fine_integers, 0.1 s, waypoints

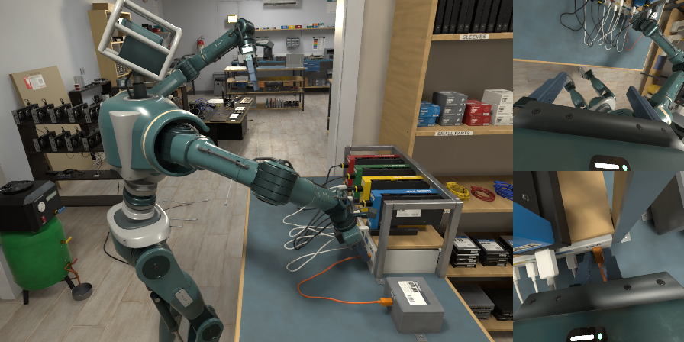R 481 -527 876, 42 -29 -86, -58 -81 -1, 24. L 453 10 1329, -9 -43 -90, -58 -71 40, 110. Base. Camera -246 -1049 1514, 51 77 -39, 83 -56 -3
48069,-52681,87551,27499,-8890,7539,2369,45292,1026,132935,25457,-8566,699,11000,0,0,0

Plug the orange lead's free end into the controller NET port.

45558,-50920,88716,27463,-8788,7465,2369,45288,1039,132933,25527,-8576,602,11000,-21,-47,1
